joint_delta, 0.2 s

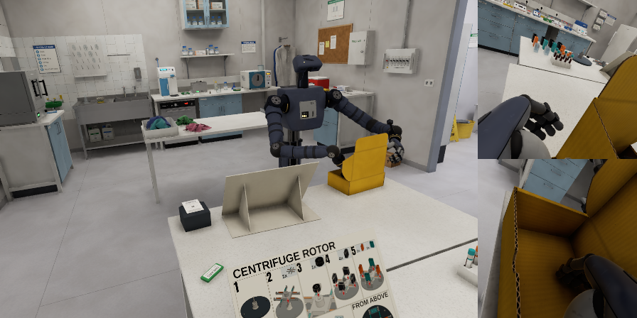R joints 44 18 -53 79 58 -61 -18, 566 -1 17, -4 5 -100, 51 86 2, 82, tips 15 -2 125, 21 96 125, 4 95 125, -13 97 121, -27 95 107. L joints 34 45 -33 91 83 -39 37, 624 177 162, 7 -84 -53, -100 -8 0, 39, tips 15 -20 124, 21 -74 125, 4 -74 125, -13 -75 121, -27 -76 109. Torso joints 724. Base. Camera 1778 -1068 726, -89 31 -34, 34 94 -5

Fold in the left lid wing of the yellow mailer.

R497496496483503499493486t500505500i500500500m500494501r500500500l500501499 L503498499496500498499501t500500500i500500500m500500500r500500500l500500500 B500500500
